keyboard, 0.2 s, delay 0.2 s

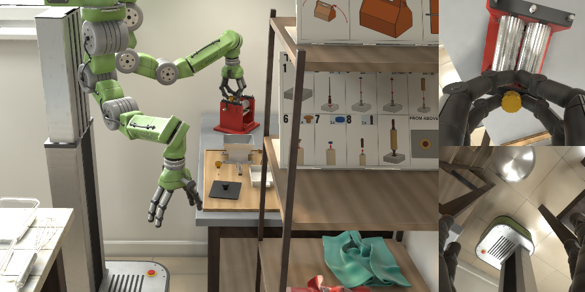R -115 782 1309, 0 100 0, -76 0 -65, 126, tips 18 -74 147, 18 74 147, -18 74 147, -18 -74 147. L 71 701 2175, 6 99 12, 94 -1 -34, 0, tips 18 10 140, 18 -2 139, -18 -17 146, -18 18 146. Base. Camera 869, 1 40 92, 100 -2 0

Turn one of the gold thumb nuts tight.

L> z34 thumb 0 5 1 index 0 -6 1 middle 0 -9 1 ring 0 9 1
